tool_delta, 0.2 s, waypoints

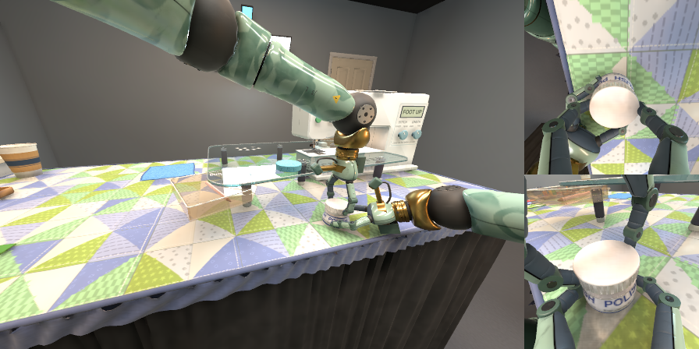R 155 203 314, -83 37 42, 46 0 89, 40, tips 0 -28 96, 0 23 96. L 152 174 310, 0 100 0, -17 0 98, 40, tips 0 28 96, 0 -23 95. Camera 215, 0 33 94, 100 0 0

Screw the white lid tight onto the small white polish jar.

R498500500500500500485t500542473i500453458 L501500502500500536485t500458474i500546457
